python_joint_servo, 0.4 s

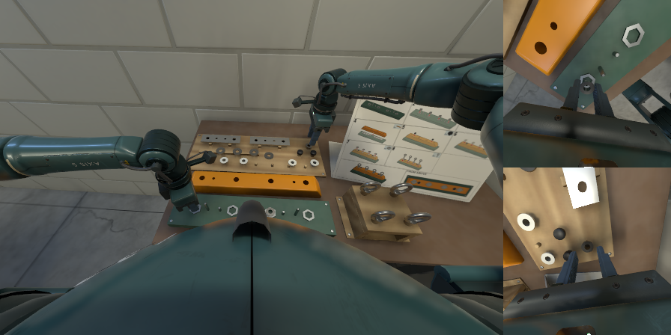R joints 97 27 -121 63 -71 69 -56, 584 -228 900, -1 0 -100, 100 -7 -1, 36. L joints 78 51 -94 132 -105 85 18, 316 165 903, 0 0 -100, -90 -43 0, 25. Torso joints 412. Base. Head 0 52. Camera 104 0 1333, 62 0 -79, 0 -100 0
right.servo_j([1.690, 0.474, -2.107, 1.097, -1.232, 1.203, -0.975])
right.gripper.move(0.036)
left.servo_j([1.361, 0.893, -1.645, 2.307, -1.828, 1.484, 0.309])
left.gripper.move(0.025)
torso.move(0.412)
base.move(0.000, 0.000, 0.000)
head.move(0.001, 0.907)

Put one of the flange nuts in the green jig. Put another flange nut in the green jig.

right.servo_j([1.646, 0.461, -2.110, 1.071, -1.245, 1.169, -0.981])
left.servo_j([1.327, 0.888, -1.666, 2.292, -1.875, 1.461, 0.306])
left.gripper.move(0.016)
head.move(0.003, 0.907)
